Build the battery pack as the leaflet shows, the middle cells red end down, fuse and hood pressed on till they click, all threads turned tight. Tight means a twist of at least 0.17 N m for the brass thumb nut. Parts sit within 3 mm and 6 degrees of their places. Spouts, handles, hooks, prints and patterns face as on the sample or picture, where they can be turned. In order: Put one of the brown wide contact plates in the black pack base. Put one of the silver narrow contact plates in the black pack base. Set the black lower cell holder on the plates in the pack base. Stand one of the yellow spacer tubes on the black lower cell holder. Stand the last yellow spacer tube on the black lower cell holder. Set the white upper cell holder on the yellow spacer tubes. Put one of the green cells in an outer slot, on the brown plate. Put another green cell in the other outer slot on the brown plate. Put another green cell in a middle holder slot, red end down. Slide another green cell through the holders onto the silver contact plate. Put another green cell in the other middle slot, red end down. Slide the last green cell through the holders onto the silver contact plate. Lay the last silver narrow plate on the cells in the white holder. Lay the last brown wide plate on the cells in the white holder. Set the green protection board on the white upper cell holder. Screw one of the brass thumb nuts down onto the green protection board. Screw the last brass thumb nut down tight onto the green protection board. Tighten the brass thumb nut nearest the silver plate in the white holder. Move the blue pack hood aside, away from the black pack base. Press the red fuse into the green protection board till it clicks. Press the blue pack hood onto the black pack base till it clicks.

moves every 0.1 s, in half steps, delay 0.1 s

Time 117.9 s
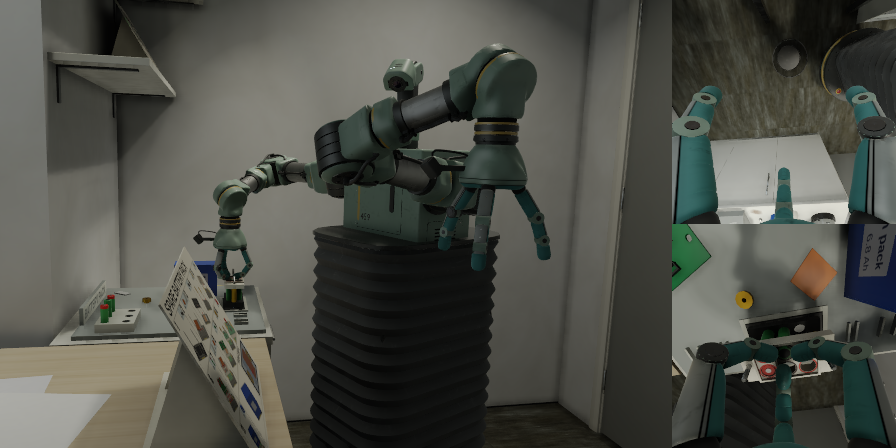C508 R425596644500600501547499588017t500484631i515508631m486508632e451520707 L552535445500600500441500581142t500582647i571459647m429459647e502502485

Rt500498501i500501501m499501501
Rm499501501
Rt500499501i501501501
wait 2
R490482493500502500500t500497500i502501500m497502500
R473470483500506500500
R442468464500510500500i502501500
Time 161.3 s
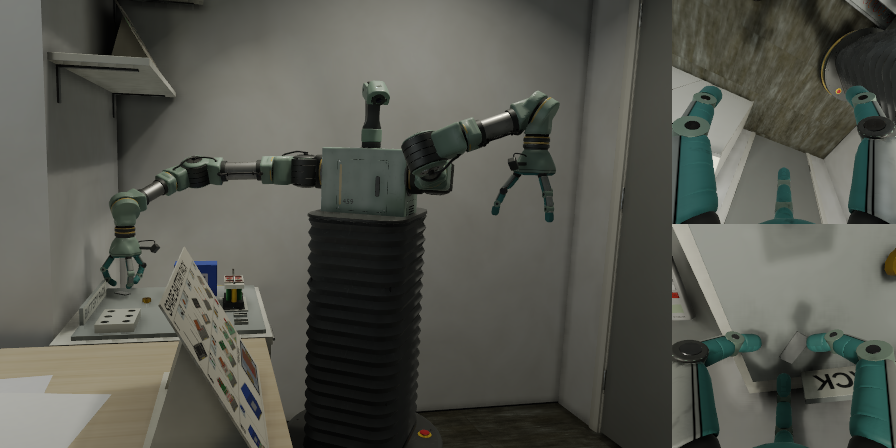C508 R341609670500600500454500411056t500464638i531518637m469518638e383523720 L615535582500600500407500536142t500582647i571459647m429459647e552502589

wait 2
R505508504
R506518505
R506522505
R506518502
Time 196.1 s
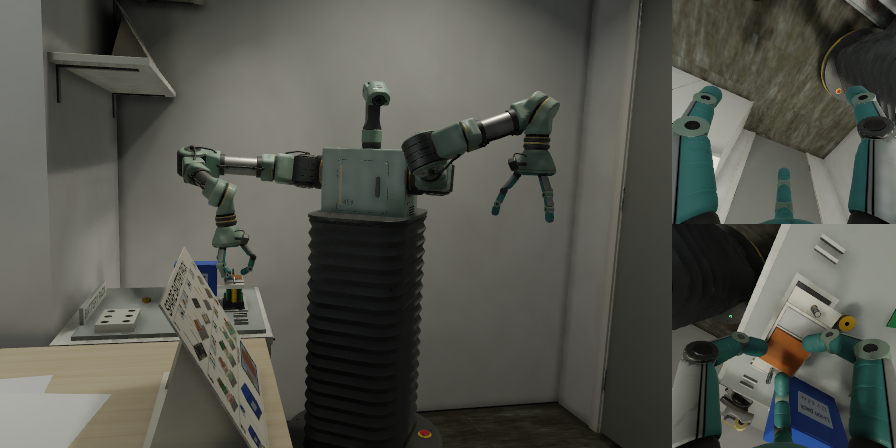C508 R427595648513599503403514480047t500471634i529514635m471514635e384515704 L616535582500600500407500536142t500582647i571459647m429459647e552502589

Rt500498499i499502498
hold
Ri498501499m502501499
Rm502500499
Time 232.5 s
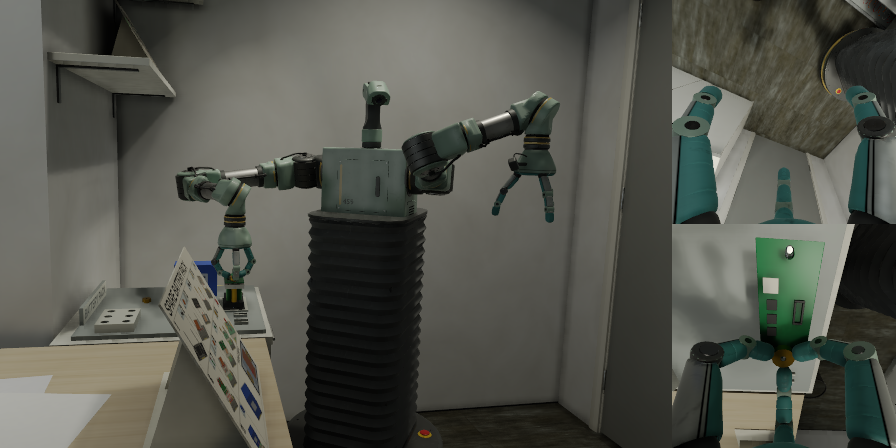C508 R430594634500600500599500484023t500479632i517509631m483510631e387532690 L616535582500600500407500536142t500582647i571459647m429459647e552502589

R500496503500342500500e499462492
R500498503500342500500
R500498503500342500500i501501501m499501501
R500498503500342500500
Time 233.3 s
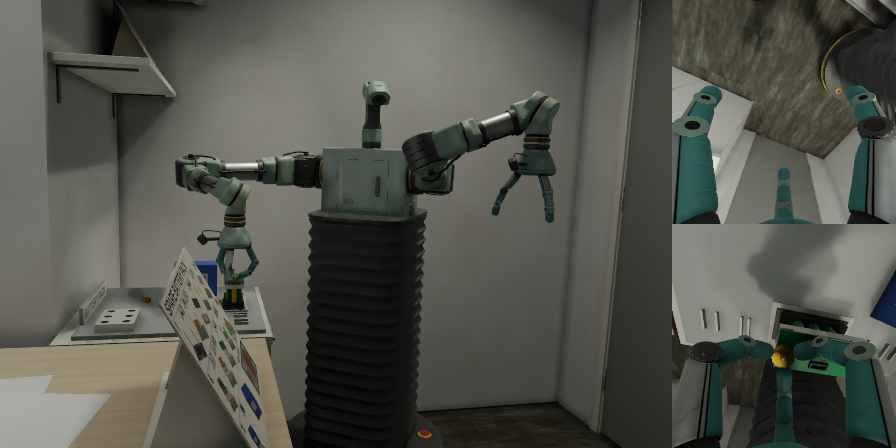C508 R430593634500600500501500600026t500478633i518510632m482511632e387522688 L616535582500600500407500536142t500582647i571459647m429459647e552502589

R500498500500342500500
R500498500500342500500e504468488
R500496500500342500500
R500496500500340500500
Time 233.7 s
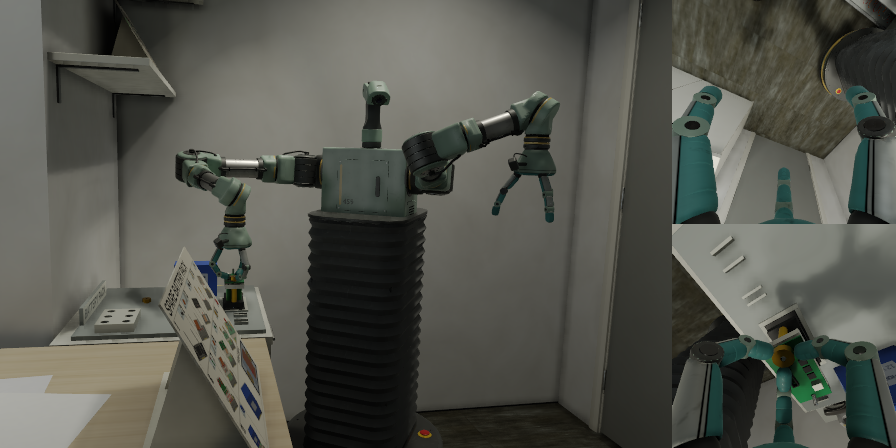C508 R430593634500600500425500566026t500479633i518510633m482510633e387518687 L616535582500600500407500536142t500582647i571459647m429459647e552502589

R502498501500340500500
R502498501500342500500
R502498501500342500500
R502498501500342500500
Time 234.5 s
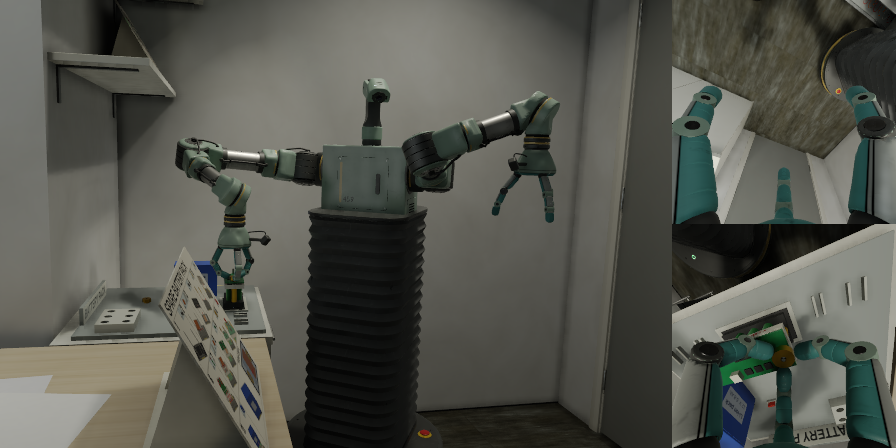C508 R430593634500600500455500411026t500479633i518510633m482510633e389507685 L616535582500600500407500536142t500582647i571459647m429459647e552502588

R502498501502390501500
R502498501502436501500
hold
hold
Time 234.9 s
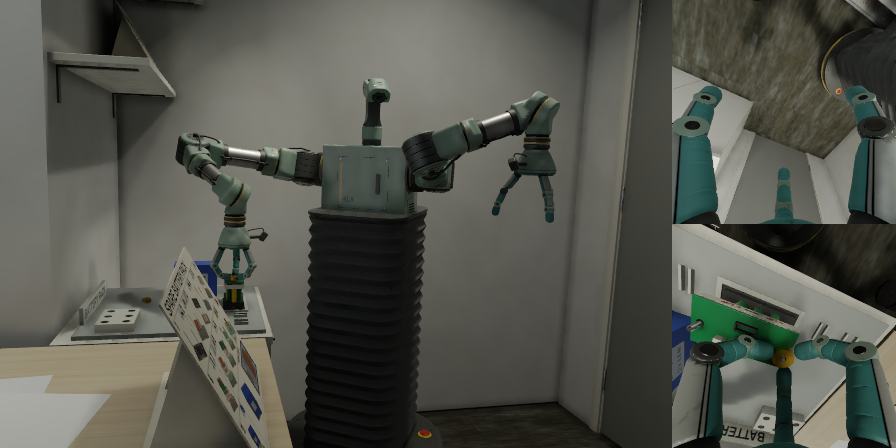C508 R430593634500600500512500401026t500479633i518510633m482510633e390505683 L616535582500600500407500536142t500582647i571459647m429459647e552502588

hold
hold
R500498503500548500500t500501500i499500500m501499500
R500498503498596499500t500507496i491495494m509495494
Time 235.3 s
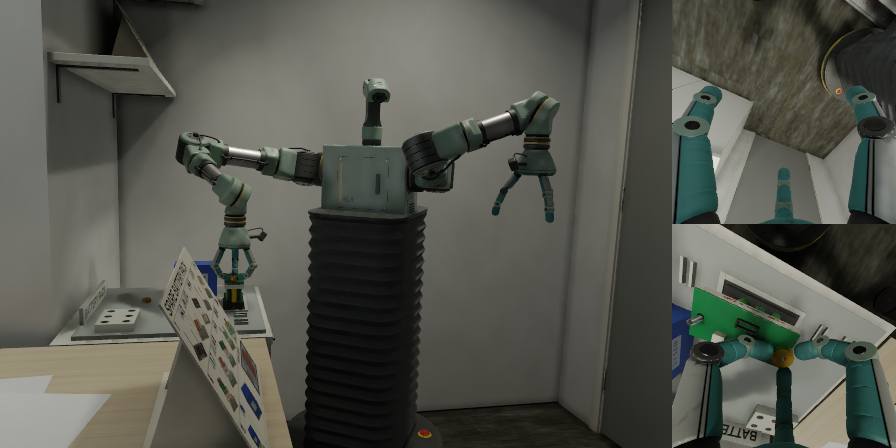C508 R430593633500600500514500401026t500479633i518510633m482510633e390505683 L616535582500600500407500536142t500582647i571459647m429459647e552502588

R500498503498638499500t500516490i480489485m520489485
R499498502500652500500t500522484i474485475m526485475
R500498503500656500500t500523483i473485474m527484473
R500498503500658500500t500522483i474485474m526484473
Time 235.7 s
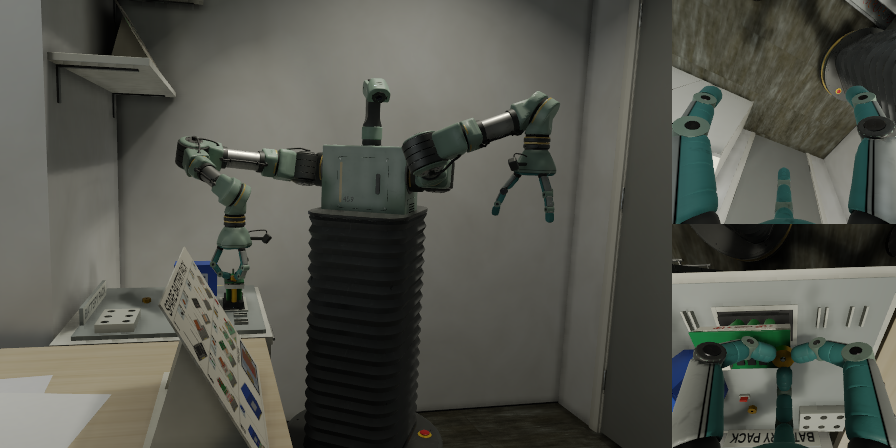C508 R430593634500600500456500410019t500482631i515509630m485509631e389508685 L616535582500600500407500536142t500582647i571459647m429459647e552502588

R500498503499658502500t500520484i475485476m525485475
R499498504499658502500t500518486i478487479m522486478
R499498504499658502500t500515488i480488483m520487482
R502498504500660500500t500514490i482489486m518488485e496528505
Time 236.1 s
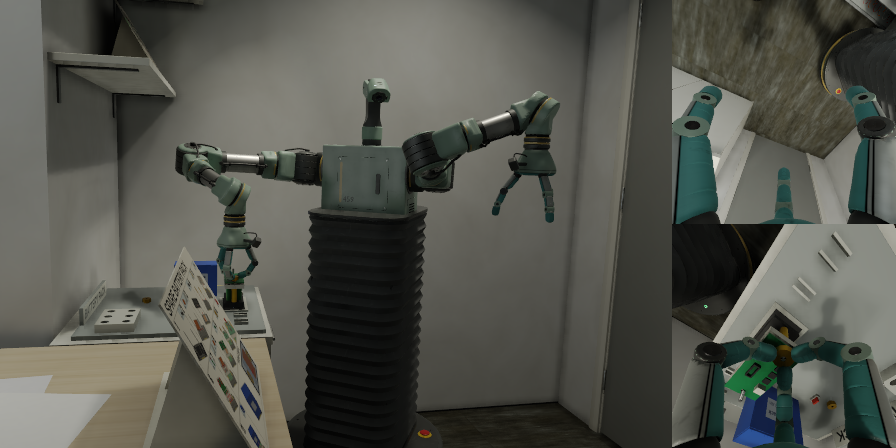C508 R430593634500600500403500474019t500482632i515509631m486509631e388513686 L616535582500600500407500536142t500582647i571459647m429459647e552502588

R502498504498660499500t500512491i484490487m516489486
R502498504500660500500t500512492i485491489m515490488
R502498504499658502500t500511492i486492489m514490488
R503498502500658500500t500510493i486492490m513491489
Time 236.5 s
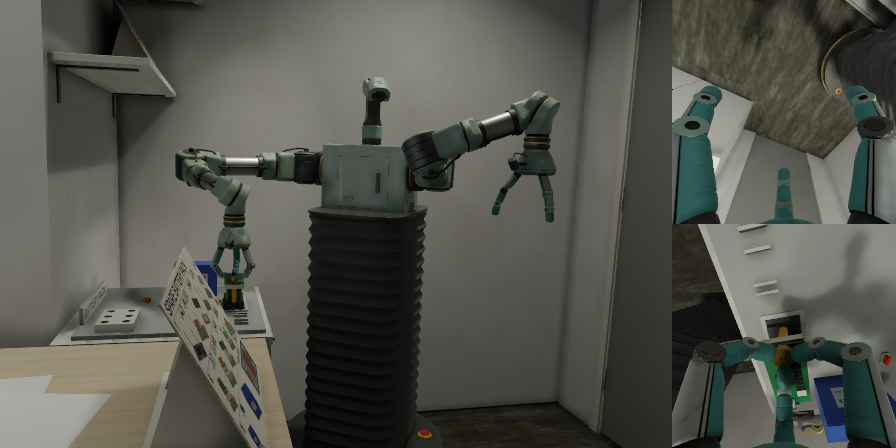C508 R430593634500600500418500557019t500482632i515509631m486509631e387518688 L616535582500600500407500536142t500582647i571459647m429459647e552502588

R503498502500658500500i486493490
R503498502500658500500e502528501
R503498502500658500500
R503498502499658502500
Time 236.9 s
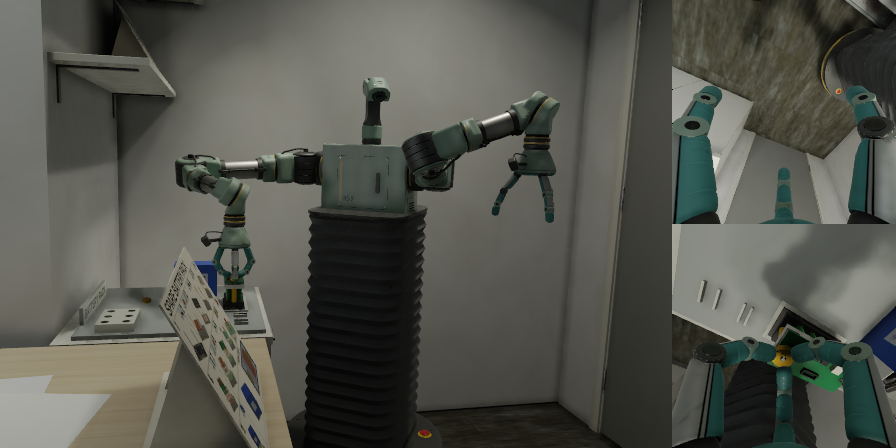C508 R430593634500600500489500599019t500482632i515509631m486509631e387523689 L616535582500600500407500536142t500582647i571459647m429459647e552502588

R504498501499660502500
R504498501500660500500
R503498500500658500500
R503498500500658500500e503532500
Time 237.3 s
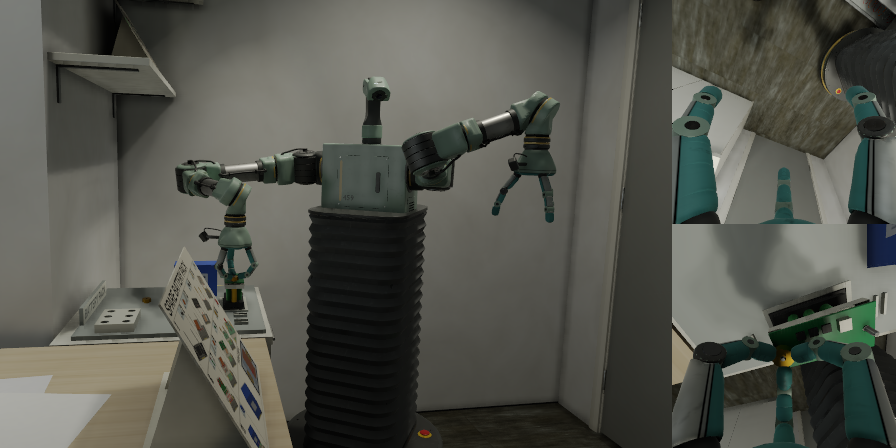C508 R430593634500600500568500573019t500482632i515509631m486509631e387527689 L616535582500600500407500536142t500582647i571459647m429459647e551502588

R503498500500658500500
R503498500500658500500
R500498500500658500500
R500498500500658500500
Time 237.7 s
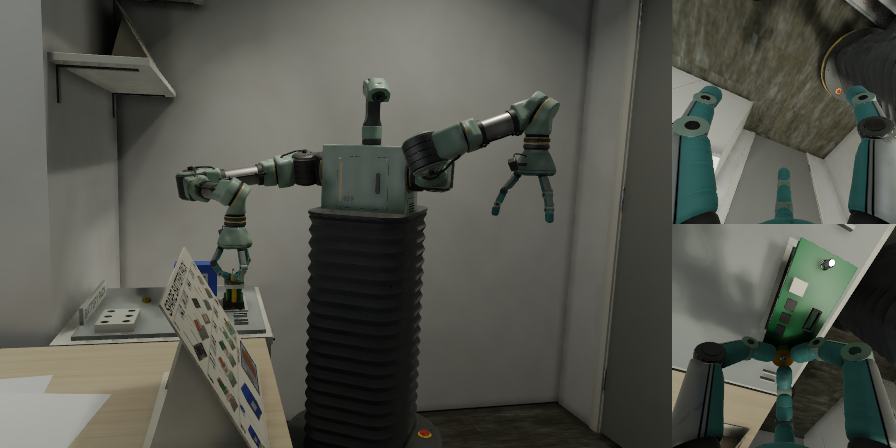C508 R430593634500600500600500496019t500482632i515509631m486509631e388532690 L616535582500600500407500536142t500582647i571459647m429459647e552502588

R500498500499660502500
R500498500499644502500t500508495i489494493m510493492
R502498501500564500500t500503498i496498498m504497498e502510497
R502498501500470500500t500499500i501500500m499500500
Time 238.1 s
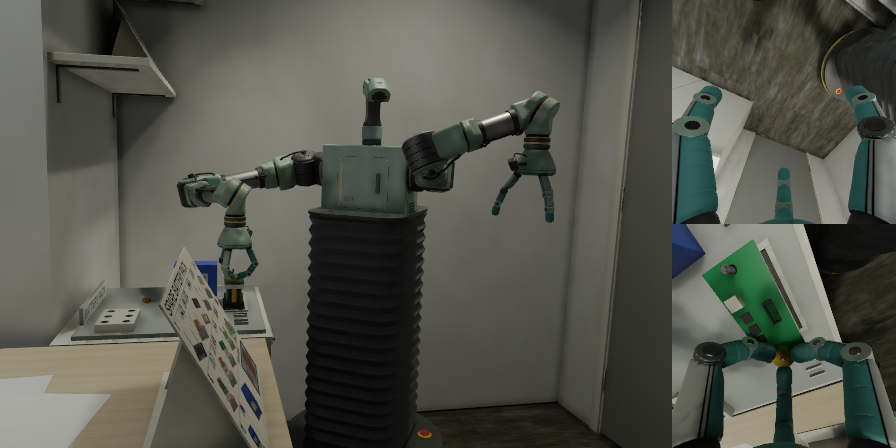C508 R430593634500600500563500422019t500482632i515509631m486509631e389538690 L616535582500600500407500536142t500582647i571459647m429459647e552502588

R502498501500392500500t500498500i502501500m498501500
R500498503500356500500t500498500m498502500
R502498504500344500500i502501500
R502498504500342500500t500499500
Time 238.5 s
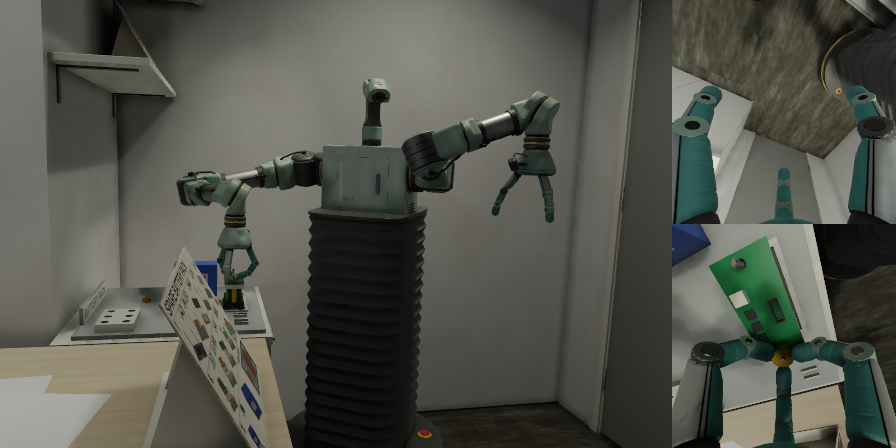C508 R430593634500600500583500444023t500480632i516509631m484509631e388536690 L616535582500600500407500536142t500582647i571459647m429459647e552502588

R502498504500342500500
R500498503500342500500i501501501m499500500
R500498503500342500500m499500501
R500498503500342500500
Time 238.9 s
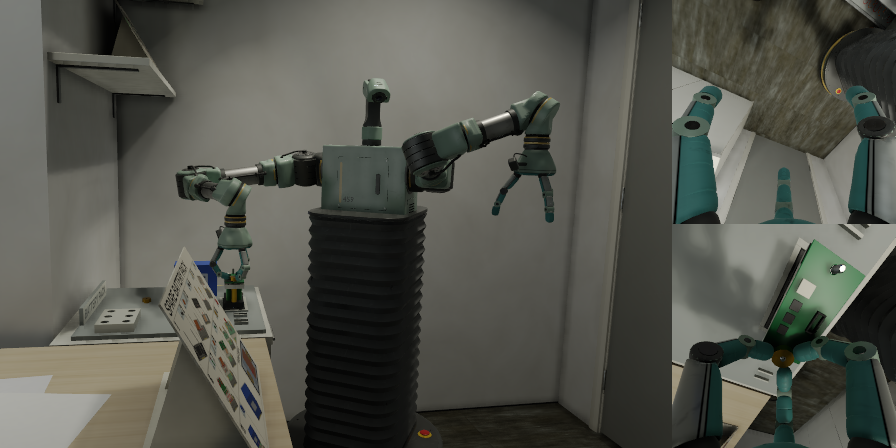C508 R430594634500600500593500537025t500479632i518510631m483510632e387529690 L616535582500600500407500536142t500582647i571459647m429459647e552502588

R500496503500342500500
R500496503500342500500m499500500
R500496503500342500500e501462488
R500498503500342500500
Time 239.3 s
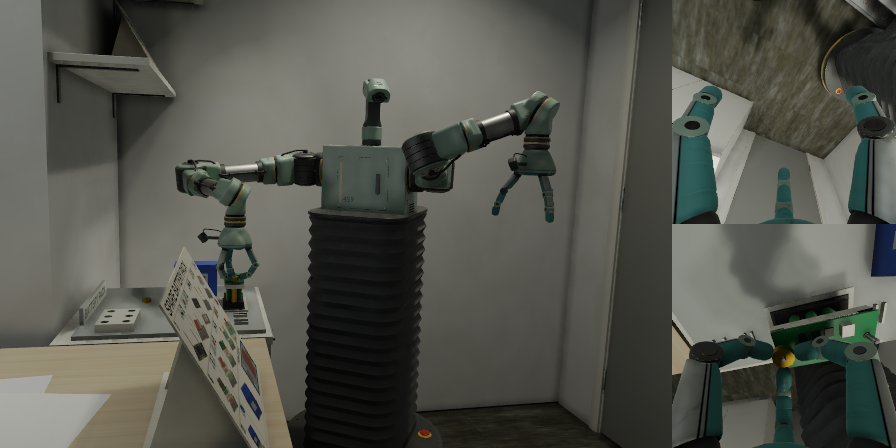C508 R430594634500600500543500590026t500479632i518511632m482510632e387526689 L616535582500600500407500536142t500582647i571459647m429459647e552502588

R500498503500340500500
R499496502500342500500
R500496500500342500500
R500496500500342500500
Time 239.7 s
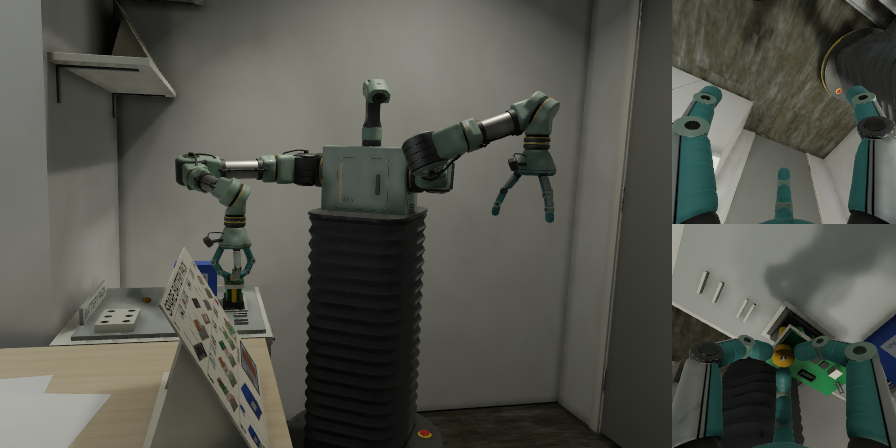C508 R430594634500600500450500586026t500478632i518511632m482510632e387519688 L616535582500600500407500536142t500582647i571459647m429459647e552502588

R500498500500342500500
R500498500500342500500
R500498500500342500500
R500498500500340500500
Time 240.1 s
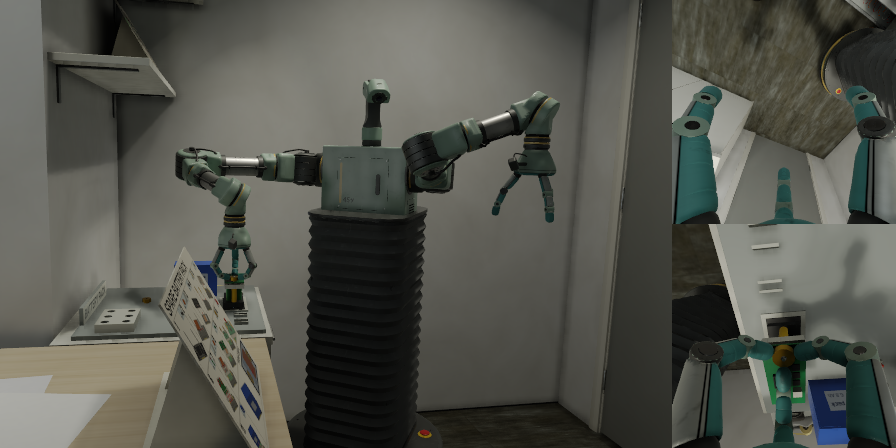C508 R430594634500600500404500529026t500478632i518511632m482510632e387516687 L616535582500600500407500536142t500582647i571459647m429459647e552502588

R502498501500340500500e508464483
R502496501500342500500
R503496500500342500500
R502498501500342500500
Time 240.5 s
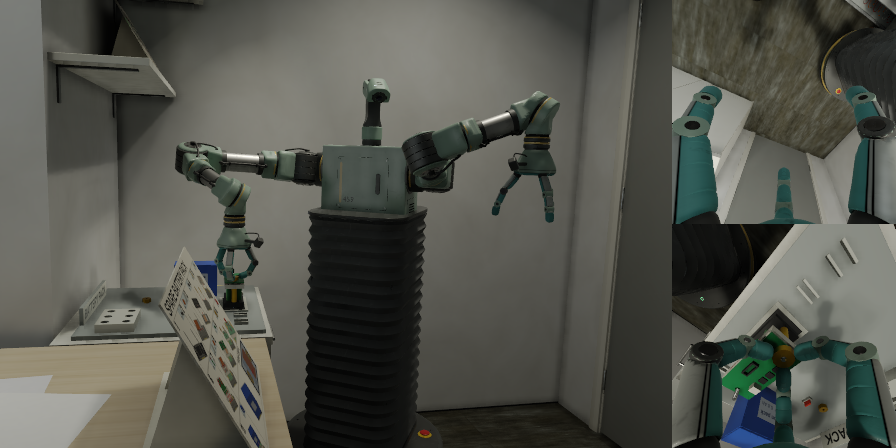C508 R430594634500600500416500446026t500478632i518511632m482510632e388511686 L616535582500600500407500536142t500582647i571459647m429459647e552501588

R502498501500342500500
R502498501500350500500
R502498501500390500500
R502498501500436500500
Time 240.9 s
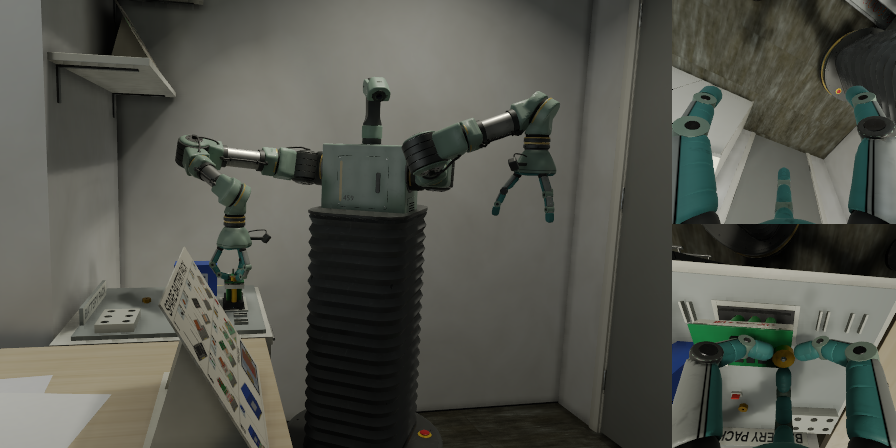C508 R430594634500600500486500401026t500478632i518511632m482510632e389506684 L616535582500600500407500536142t500582647i571459647m429459647e551502588

hold
hold
R502496501
hold
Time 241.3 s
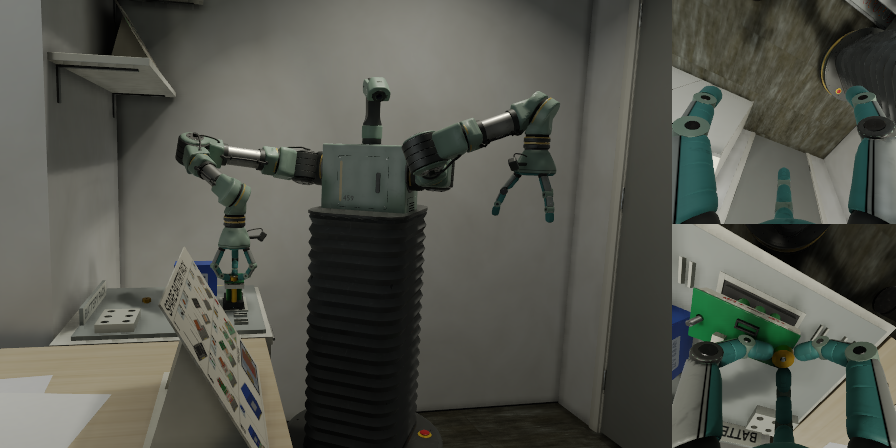C508 R430594634500600500514500401026t500478632i518511632m482510632e389505683 L616535582500600500407500536142t500582647i571459647m429459647e551502588

R502496501500526500500m501500500
R500498503500572500500t500507497i492495495m509495495
R500498503500616500500t500503500i498499500m503499500
R500498503500644500500t500506497i493496496m507496495
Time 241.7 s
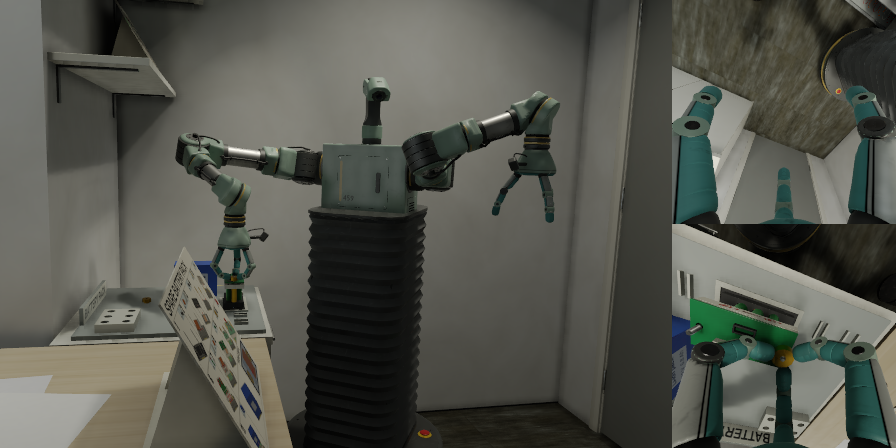C508 R430594633500600500495500400020t500481631i515509630m485509631e389506684 L616535582500600500407500536142t500582647i571459647m429459647e552502588

R500498503500654500500t500503499i496498499m503498498
R499500504500658500500t500501500i498500500m501498499
R499500504500658500500t500501499i498500499
R499500504500658500500
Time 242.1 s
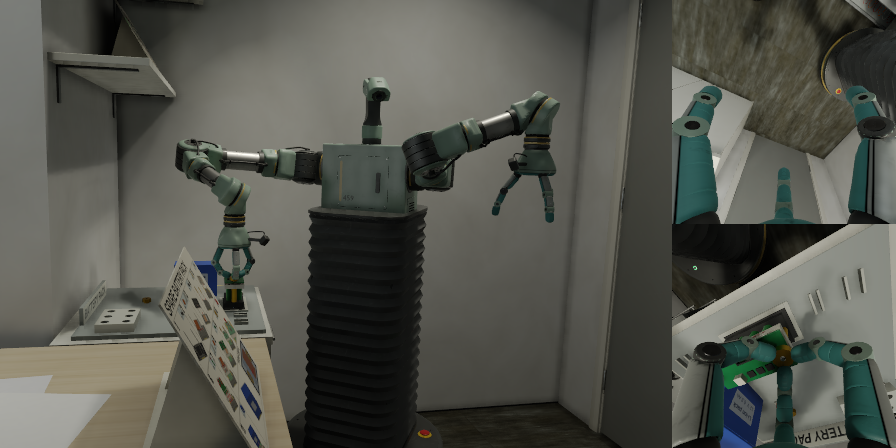C508 R430593634500600500423500436019t500482632i515509631m485509631e388510685 L616535582500600500407500536142t500582647i571459647m429459647e552502588

R501500506500658500500
R501500506500660500500i498500500
R502500504500660500500e499528502
R502500504500658500500
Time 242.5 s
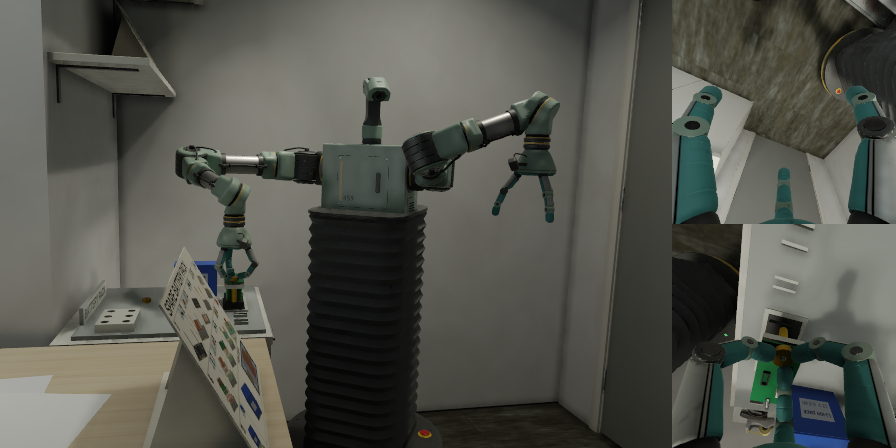C508 R430593634500600500404500528019t500482631i515509630m485509631e387516687 L616535582500600500407500536142t500582647i571459647m429459647e552502588

R502500504500658500500m501497499
R502500504500658500500
R505500504500658500500
R505500504500658500500t500501500
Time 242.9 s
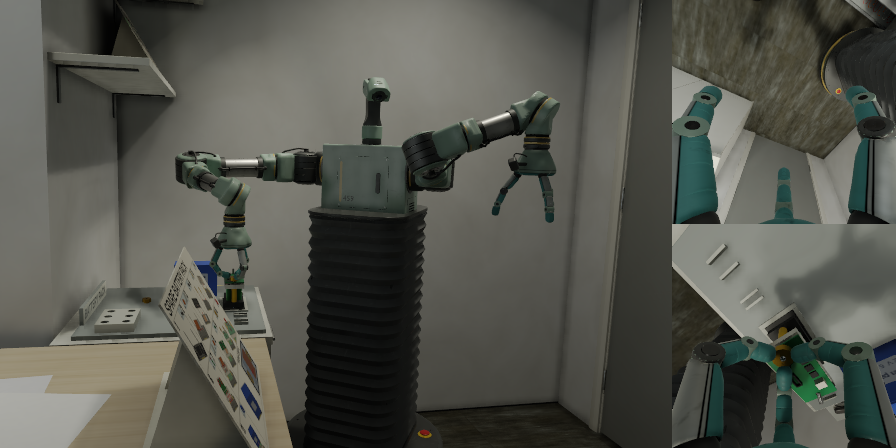C508 R430593634500600500458500591019t500481631i515509630m485509631e387521688 L616535582500600500407500536142t500582647i571459647m429459647e552502588

R503500502500658500500
R503500502500658500500e503530500
R504500501500660500500
R504500501500660500500
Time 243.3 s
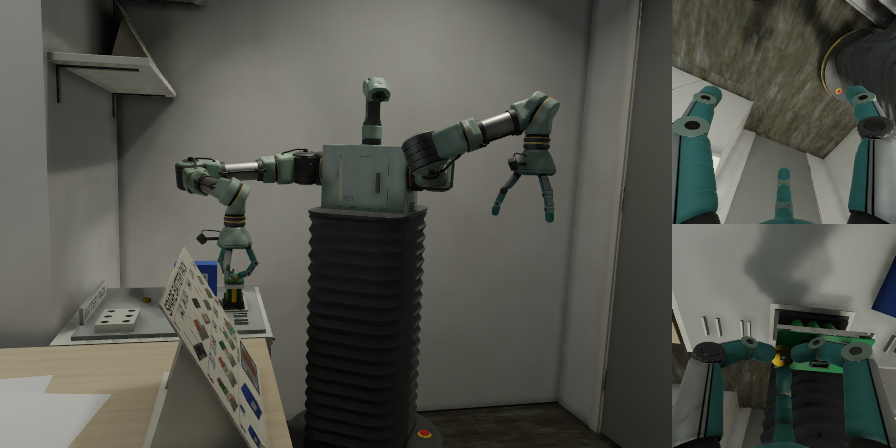C508 R430593634500600500531500595019t500481631i515509631m485509631e387524689 L616535582500600500407500536142t500582647i571459647m429459647e551502588

R503500500500658500500
R503500500500658500500
R503500500500658500500
R503500500500658500500e504530498
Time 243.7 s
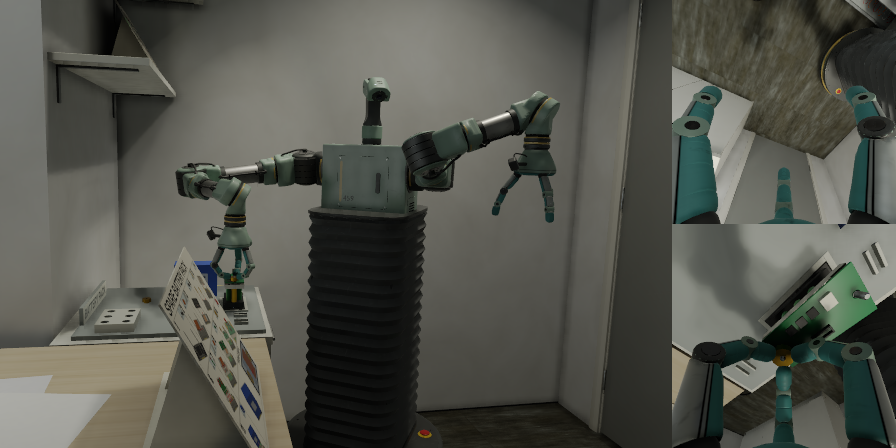C508 R430593634500600500593500538019t500481631i515509631m485508631e387529690 L616535582500600500407500536142t500582647i571459647m429459647e552502588

R501500498500658500500
R500500500500658500500t500503499i497499499m503497499
R500500500500658500500
R500500500500658500500
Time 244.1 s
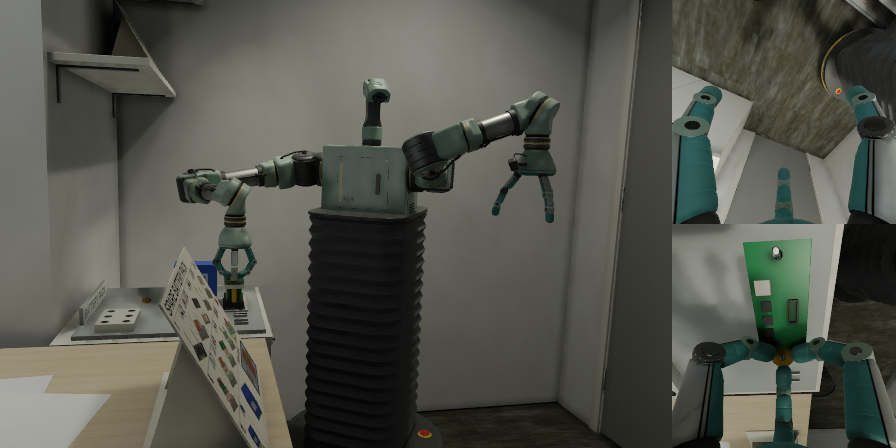C508 R430593634500600500589500455019t500481632i515509631m485508631e388534690 L616535582500600500407500536142t500582647i571459647m429459647e552502588

R500500500500612500500t500501499i498500499m501499499
R502502501500530500500t500500499i500500499m500500499
R502502501500470500500t500498500i501501500m499501500
R500500503500456500500t500497500i503502500m497501500
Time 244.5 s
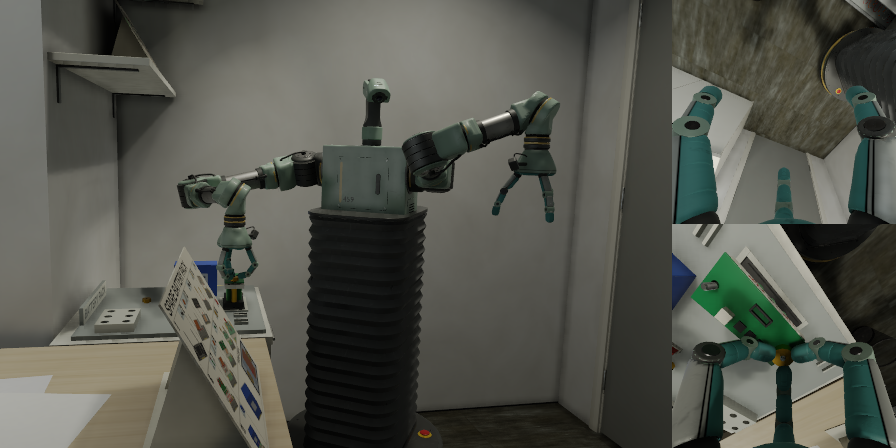C508 R430594633500600500554500416020t500481631i515509630m485508631e389538690 L616535582500600500407500536142t500582647i571459647m429459647e552502588

Rt500497501
R502498501t500498500m498501500
R502498501499496502500t500499501i502501501m498502501
Rm498502501
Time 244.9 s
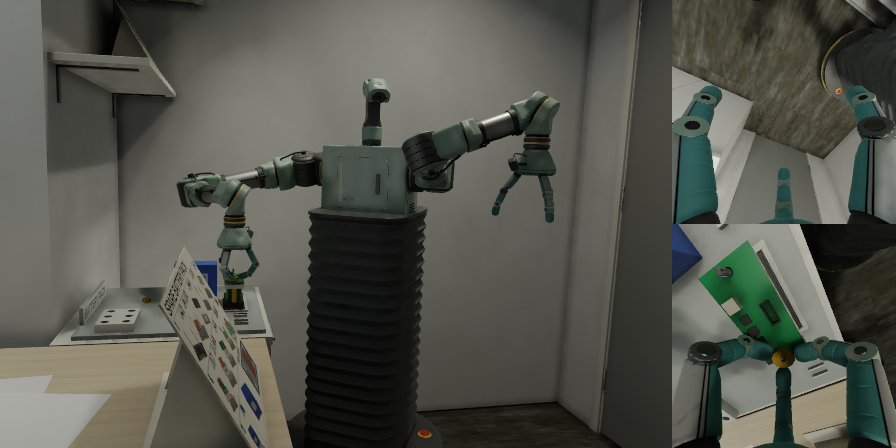C508 R430594634500600500567500426026t500478632i517511631m482510631e388537690 L616535582500600500407500536142t500582647i571459647m429459647e552502588

Ri502500501
Rt500499500i502500501
R500494503500498500500t500498500i503501501m498501501
R496476502500490500500m498501501
R486460505500478500500
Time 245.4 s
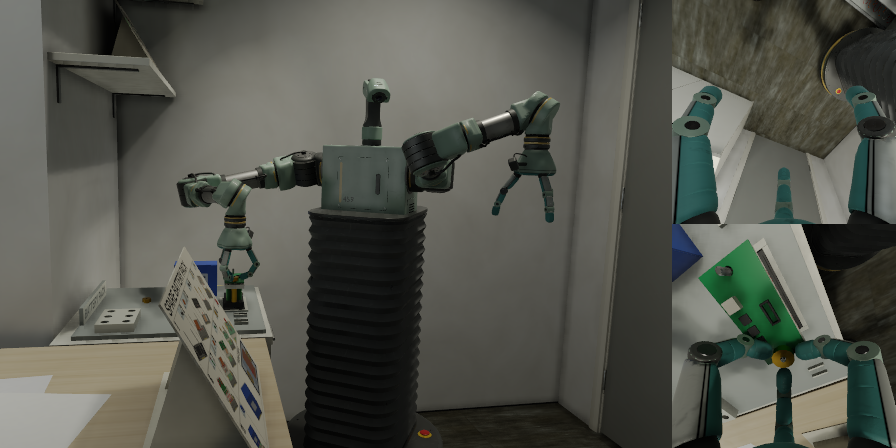C508 R430594634499600500568500426030t500477632i520511632m481511632e389537690 L616535582500600500407500536142t500582647i571459647m429459647e552502588

R468456506500452500500
R450466510500426500500
R433484513500402500500
R422498514500390500500
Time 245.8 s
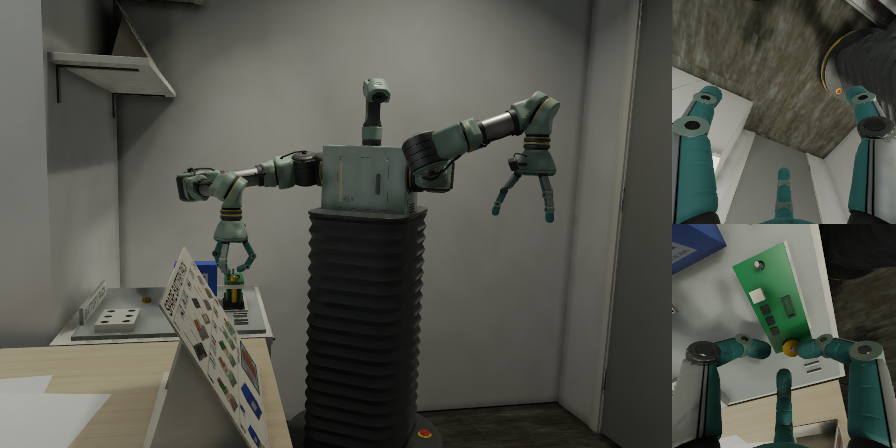C508 R425588634500600500585500447033t500476632i521512632m479512633e386531695 L616535582500600500407500536142t500582647i571459647m429459647e552502588

R416506515500382500500
R415508514500378500500
R416510515500376500500
R416510515500376500500
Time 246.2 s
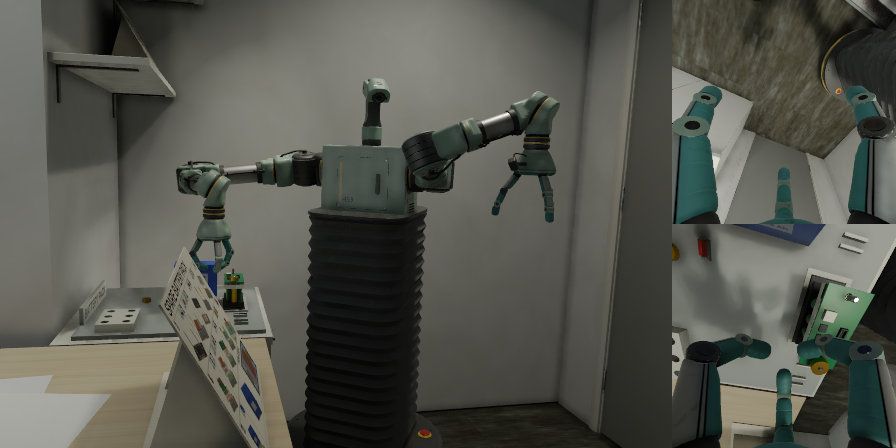C508 R413589636500600500600500499033t500476632i521512632m479512633e385528701 L616535582500600500407500536142t500582647i571459647m429459647e552502588

R416510515500376500500
R416510515499376502500
R416510515499376502500
R416510515499376502500
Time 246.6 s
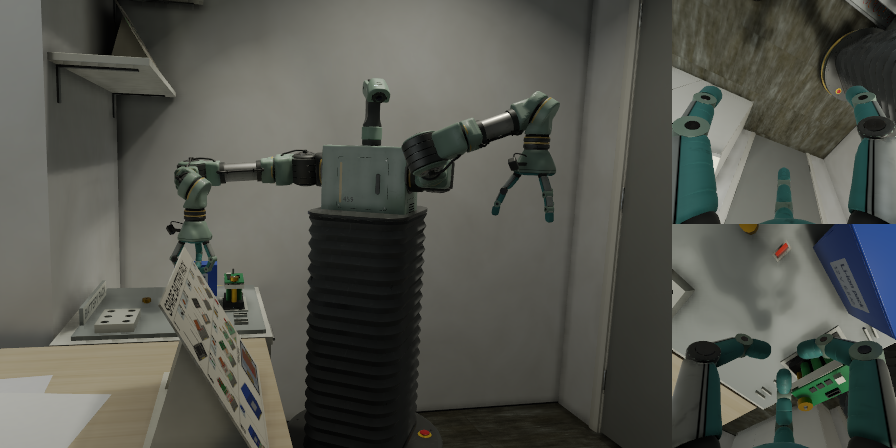C508 R400591638501600500579500561033t500476632i521512632m479512633e384525707 L616535582500600500407500536142t500582647i571459647m429459647e552502588

R418508514499376502500
R416508515500376500500e498484509
R418510514500376500500
R416510515499376502500
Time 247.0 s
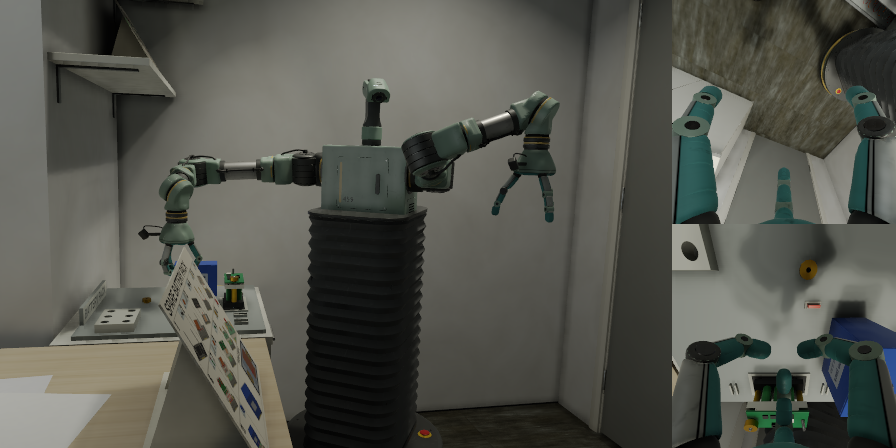C508 R386593641500600500523500597033t500476632i521512632m479512633e383523711 L615535582500600500407500536142t500582647i571459647m429459647e552502588

R418512514499378502500
R419518515499380502500
R429532512499394502500
R442548511500412503500
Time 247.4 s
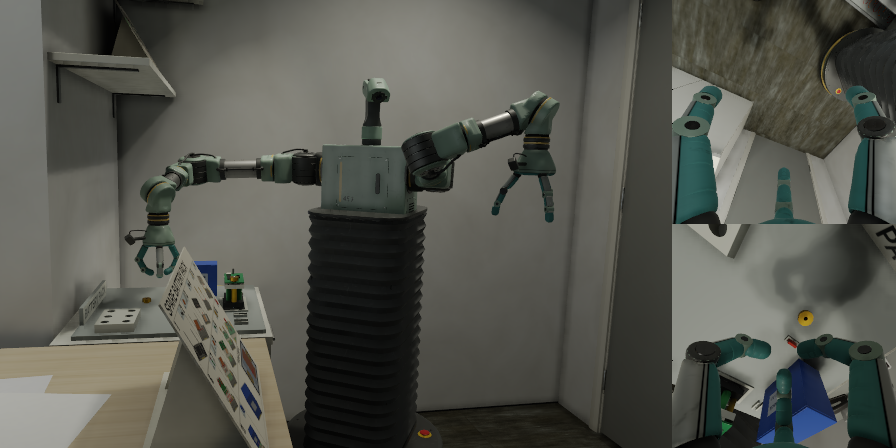C508 R373595643500600500459500591033t500476632i521512632m479512633e383521711 L615535582500600500407500536142t500582647i571459647m429459647e552502588

R464558508500440503500
R481556506502464501500
R493542502500484500500
R499528502
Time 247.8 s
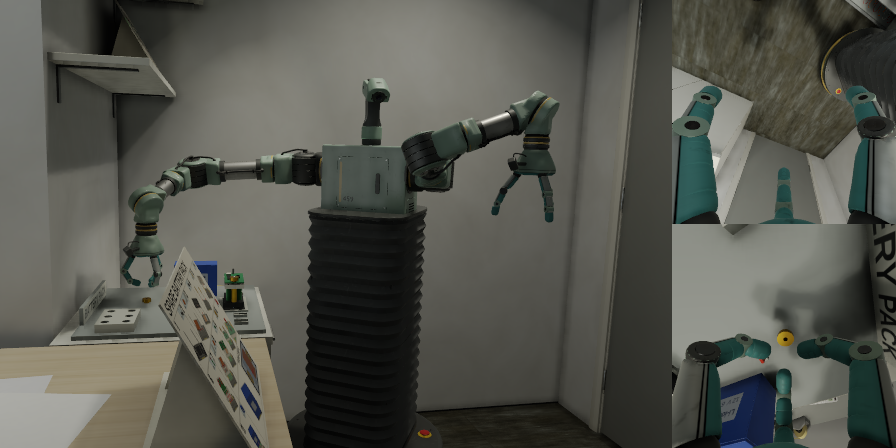C508 R365604644500600500426500568033t500476632i521512632m479512633e383524709 L615535582500600500407500536142t500582647i571459647m429459647e552502588

R502514501
hold
R502500501
hold
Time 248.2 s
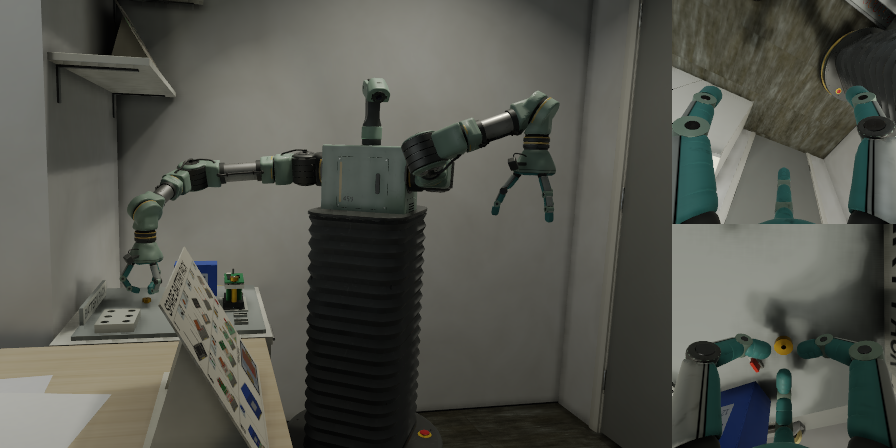C508 R365608644500600500425500566033t500476632i521512632m479512633e384526708 L615535582500600500407500536142t500582647i571459647m429459647e552502588

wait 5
R504496501
hold
hold
hold
R503510502
R503522502
